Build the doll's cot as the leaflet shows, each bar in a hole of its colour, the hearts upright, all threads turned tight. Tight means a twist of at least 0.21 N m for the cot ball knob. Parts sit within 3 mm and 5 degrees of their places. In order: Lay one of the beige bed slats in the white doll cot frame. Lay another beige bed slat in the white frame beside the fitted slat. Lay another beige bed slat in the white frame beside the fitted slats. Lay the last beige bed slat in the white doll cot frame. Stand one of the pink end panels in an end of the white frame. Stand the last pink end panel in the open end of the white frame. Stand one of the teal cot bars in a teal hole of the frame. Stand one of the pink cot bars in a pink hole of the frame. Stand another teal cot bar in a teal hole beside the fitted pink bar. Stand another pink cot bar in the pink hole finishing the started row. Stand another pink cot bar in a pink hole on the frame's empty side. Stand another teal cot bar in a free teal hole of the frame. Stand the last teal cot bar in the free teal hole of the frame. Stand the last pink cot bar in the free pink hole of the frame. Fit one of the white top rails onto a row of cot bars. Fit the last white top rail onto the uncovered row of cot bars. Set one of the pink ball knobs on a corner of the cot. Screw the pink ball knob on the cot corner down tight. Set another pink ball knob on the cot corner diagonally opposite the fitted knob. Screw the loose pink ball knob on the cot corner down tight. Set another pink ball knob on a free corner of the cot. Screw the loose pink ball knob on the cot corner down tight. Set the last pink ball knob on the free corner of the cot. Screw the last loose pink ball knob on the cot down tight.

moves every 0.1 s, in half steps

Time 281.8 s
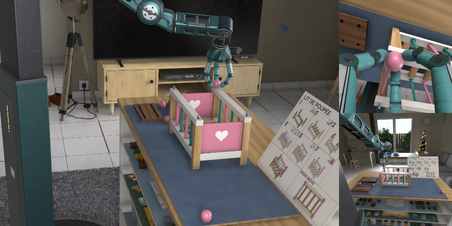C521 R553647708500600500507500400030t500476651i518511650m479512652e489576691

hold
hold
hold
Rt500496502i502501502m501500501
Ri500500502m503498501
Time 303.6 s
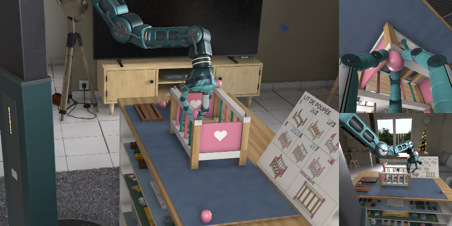C521 R529646626495599515468484593025t500478652i518510652m483510652e470589665

R498502500500616500500t500508496i491495495m511494494
R498502500500616500500t500509496i489494495m512493494
R498502502500616500500i488494494m513493493
R498502502500616500500t500509496
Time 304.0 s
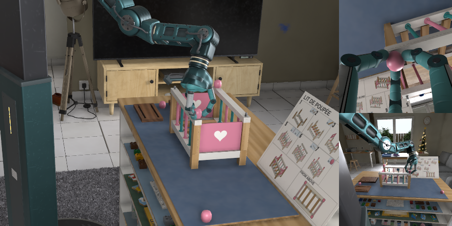C521 R529646625510599513559484579025t500478652i518510651m483510652e476582663

R498502502500616500500
R498502502500616502500
R498502502502616502500
R499502504502616500500
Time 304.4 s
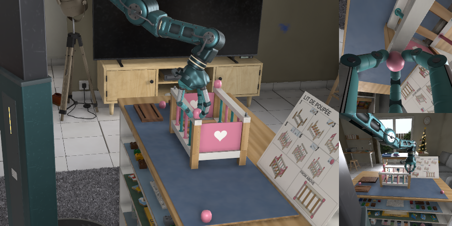C521 R529646625516599502597484516025t500478652i517510651m483510652e482572658

R499502504500616500500
R501502504500614500500
R501502504502616500500
R502502502502616500500
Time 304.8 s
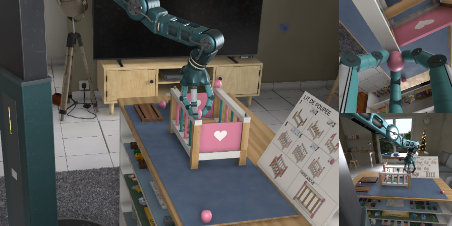C521 R529646626512599489575484436024t500479651i518510651m483510652e481569654

R502502502500616500500
R502502502500616498500
R504502501500616498500
R504502501500616498500
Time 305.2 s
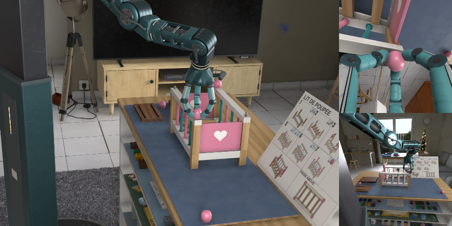C521 R529647626497599484489484402025t500479651i518510651m483510652e475577655

R504502499498616498500
R504502499498618498500
R504502499497618497500
R502502500497616497500
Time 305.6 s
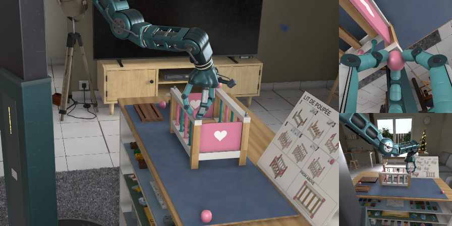C521 R529647626486599491424483437024t500479651i518510651m483510652e469586659

R502502498498616498500
R502502498498618498500
R502502498496612499500
R502502498496574499500
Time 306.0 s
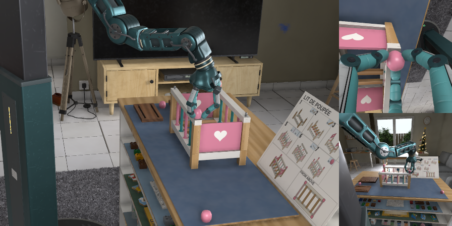C521 R529647626484599506405483527024t500478651i518510651m483510652e466591663

hold
hold
hold
R502500500498496500500t500505498i493497497m507496497
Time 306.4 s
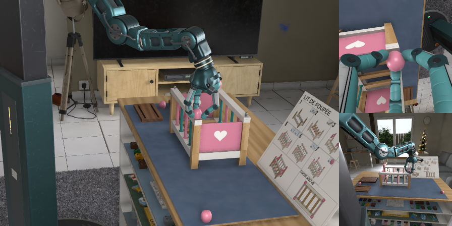C521 R529647626485599507409484538024t500478651i518510651m483510652e466591664

R502500500498484500500t500501500i499500500m501500500
R502502502500448500500t500499500i501500500m499500500
R500502502500410500500t500498500i501500500m499501500
R500502502500392500500i501501499m498501499
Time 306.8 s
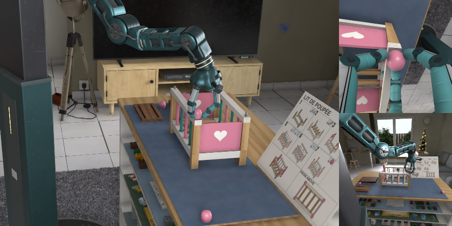C521 R529647626483599500401483502029t500477652i520512652m482510652e466590662

R500502500500386500500t500498500
R500502500500386500500t500499500
R500502500502388500500t500500499
R500502500502388500500t500501500
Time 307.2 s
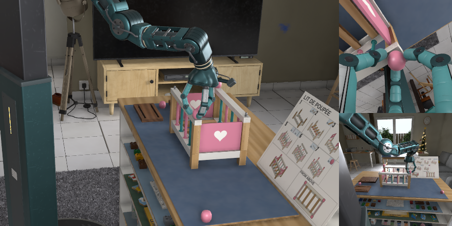C521 R529647626487599489426483435031t500475652i521512651m481511651e470585658

R500502500500386500500
R500502500500388500500
R500502498500388500500t500499501i501501501m497501501
R500502498500388500500t500499500
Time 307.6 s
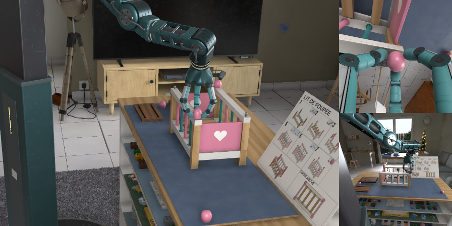C521 R529647626502599483510483402031t500476652i521512651m480512651e476576654

R500502500502386500500t500499500
R500502500502386500500t500499500
R500502500500388500500t500499500i501501500m499501500
R500502498498388500500
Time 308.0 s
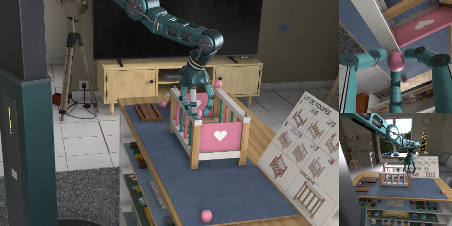C521 R529647626513599491580484443035t500474652i522513652m478513652e482568654

R502500498500388500500t500499500
R502502500500388500500
R502504498498388500500
R502504498498388500500
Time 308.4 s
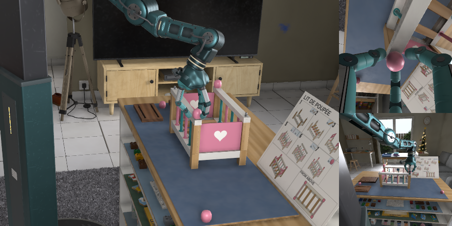C521 R529646626517599502598483512036t500474652i523513652m477513652e480574659

R502502500500388500500
R502502500500388500500
R502504500498386500500
R502504500498388500500
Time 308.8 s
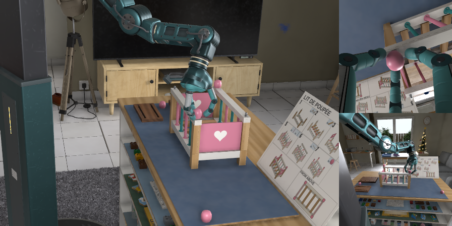C521 R529646625508599514547484587036t500473652i523513652m477513652e475583664

R502504502500388500500
R500502500500388500500
R500502500500388500500
R500502500500388500500
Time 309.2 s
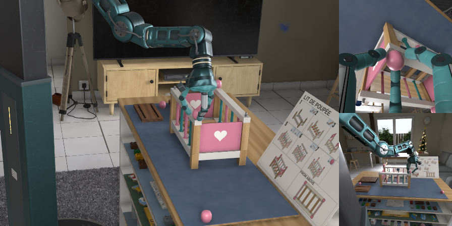C521 R529646626494599515466483593036t500473652i523513652m477513652e469589665

R502502500500396498500
R502502500500434498500
hold
R498502498500496500500
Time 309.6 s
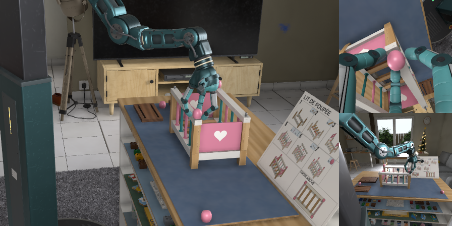C521 R530646626488599511426484565036t500473652i523513652m477513652e467591665

hold
R500502500
Rt500502500i498499500m502499500
Rt500504500i496498500m504498500
hold
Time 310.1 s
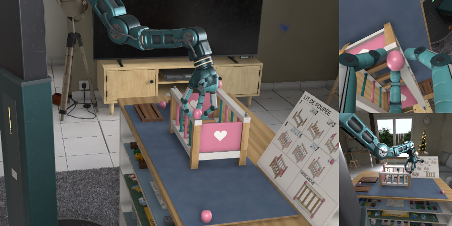C521 R529646626488599511425484565033t500475652i522512652m479512652e467591665

Rt500504500i496498500m504498500
Rt500499500i499500500m501500500
Rt500503499i496497498m504498498
R500504500500506500500t500504498i494497497m505497497
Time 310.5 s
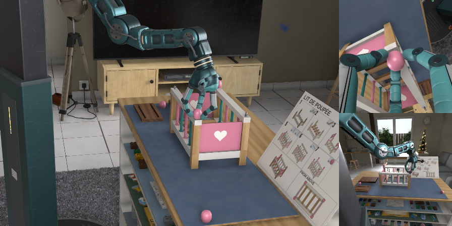C521 R529646626488599511426484565027t500477652i519511652m482511652e467591665

R498504500500534500500
R498502498500566500500t500505498i494496497m506497497
R498502498500592500500t500506498i493496497m507496497
R498502500500608502500i493496497
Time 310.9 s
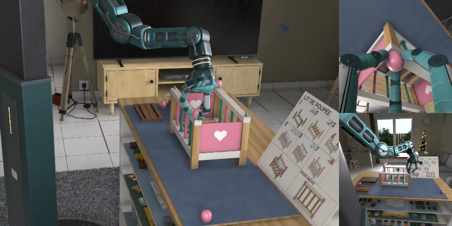C521 R529647625495599516470484594026t500478652i518510651m482510651e468590665

R498502500500614502500t500506498i492496497m508495497
R498502500500616500500t500508497i491495496m509495496
R498502500500616500500t500509496i490494495m511494495
R498502502500616500500
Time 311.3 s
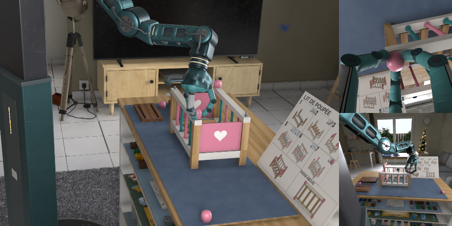C521 R529647625508599515543483589025t500479651i518510651m482510651e474584664

R498502502500616502500
R498502502500616502500m511493494
R498502502500616500500
R498502502500616500500
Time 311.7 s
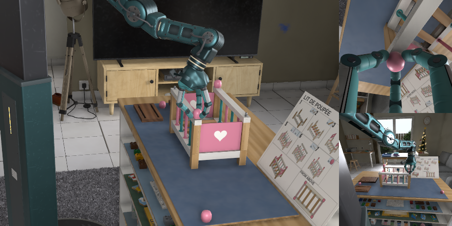C521 R529647626516599504596484524025t500479651i518510651m482510651e480575659

R501502504502616500500
R501502504502616500500
R500500502500616500500
R500502502500616500500
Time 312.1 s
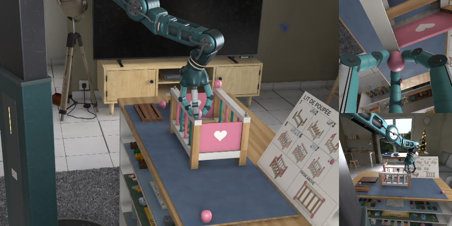C521 R529647626512599489573484434025t500479651i518510651m482510651e482569655

R502502502502616500500
R502502502502616500500
R502502502500616498500
R502502500500616498500
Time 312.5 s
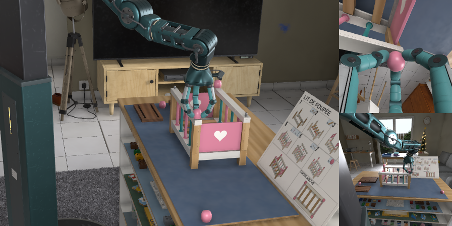C521 R529647626500599484507484402025t500479651i518510651m482510651e476575654

R502502500500616498500
R502502500498618498500
R502502500498618498500i488494495
R502502498498618498500
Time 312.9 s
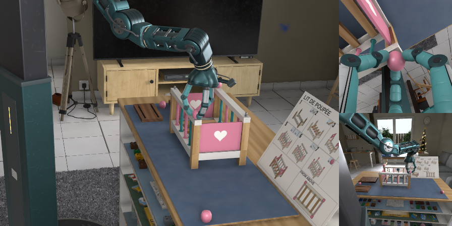C521 R529647626486599491422484439025t500479651i518510651m483510651e470585658

R502502498498616498500
R502502498498616498500
R500502498498616498500
R500502498496610499500
